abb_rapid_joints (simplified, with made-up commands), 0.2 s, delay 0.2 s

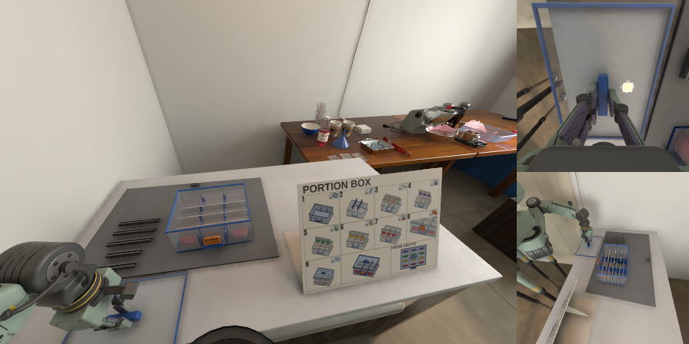R joints -115 106 84 136 -105 -83 -100, 457 230 33, 0 0 -100, 98 -20 0, 16. Torso joints 617. Base. Camera 238 -30 541, 75 -27 -60, -34 -94 0
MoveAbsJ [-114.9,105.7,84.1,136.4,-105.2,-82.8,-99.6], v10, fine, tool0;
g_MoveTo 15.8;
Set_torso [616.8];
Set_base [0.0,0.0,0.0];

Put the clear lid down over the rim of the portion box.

MoveAbsJ [-115.2,106.2,82.5,136.1,-106.7,-83.7,-99.3], v40, fine, tool0;
g_MoveTo 0.0;
Set_base [0.0,0.1,0.0];
